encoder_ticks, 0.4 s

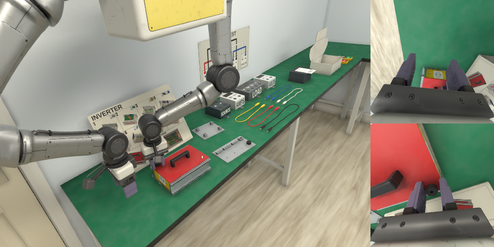R joints -9 2 -68 81 -8 -75 86, 99 71 83, 0 0 -100, 29 96 0, 29. L joints -13 56 -80 119 -5 -62 -7, 8 251 159, 0 -1 -100, 100 -6 0, 60. Torso joints 682. Base. Camera -550 444 694, 66 -55 -52, -68 -72 -10
1949,2072,1277,2966,1962,1191,3027,29,1905,2683,1139,3404,1996,1342,1968,60,682,0,0,2048

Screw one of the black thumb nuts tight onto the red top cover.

2092,2106,1074,2966,2094,1186,2565,29,1905,2684,1139,3405,1996,1341,1968,60,682,0,0,2048
